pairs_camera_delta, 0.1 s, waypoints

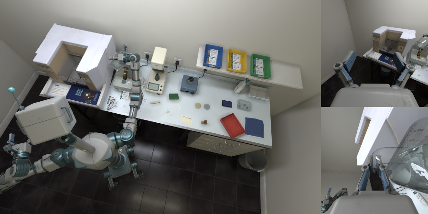R -402 -399 1331, -94 -9 33, 34 -6 94, 8. L -795 142 939, -30 -85 42, 95 -24 19, 96. Base. Camera 1496, 5 -39 -92

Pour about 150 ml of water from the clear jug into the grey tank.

R: position x=+7 y=-8 z=-3 rotation rx=-2.9 ry=-2.6 rz=+1.1 grip=-8 | L: position x=-1 y=+1 z=+0 rotation rx=+0.1 ry=+0.0 rz=+0.0 | base forward=+0 left=-1 turn_left=+0.0
